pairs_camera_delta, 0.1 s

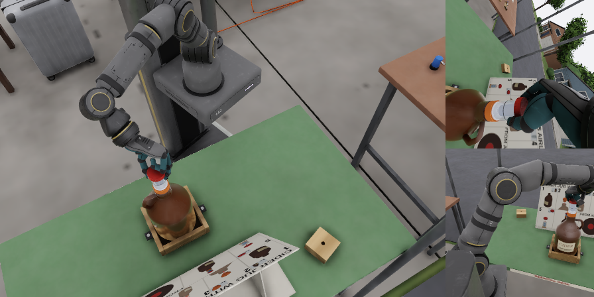R -156 63 886, 3 83 56, 98 8 -18, 18, tips 10 18 104, 12 59 105, 5 38 53. Base. Camera 1066, -5 -55 -84

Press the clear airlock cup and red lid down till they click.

position x=+0 y=+5 z=+9 rotation rx=+0.2 ry=-0.1 rz=+0.0 grip=-15 thumb thumb_x=+4 thumb_y=+34 thumb_z=-13 index index_x=+6 index_y=-33 index_z=-14 middle middle_x=+0 middle_y=+0 middle_z=+0 | base forward=+0 left=+0 turn_left=+0.0
